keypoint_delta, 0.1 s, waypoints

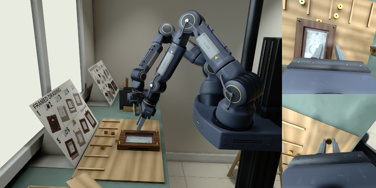R -12 482 1180, -1 100 0, 92 1 40, 19. L -2 474 1003, -37 93 3, -3 -5 100, 42. Base. Camera 549, 1 30 96, 100 -2 0

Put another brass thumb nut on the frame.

R540478465483495497438499497 L425480444489492498540514534 B500500500
